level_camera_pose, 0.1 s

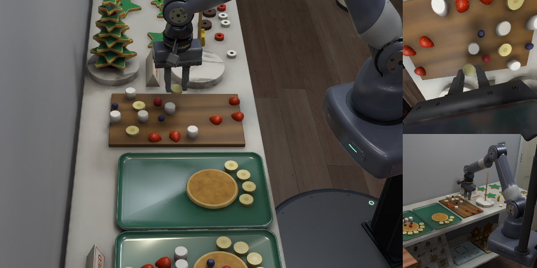R -7 1020 1285, 0 100 0, -98 0 -19, 29. Base. Camera 1081, 4 68 74, 100 -5 0
R498755571500600500402500481029 B500500500

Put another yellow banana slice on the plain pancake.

R499749569500600500402500479029
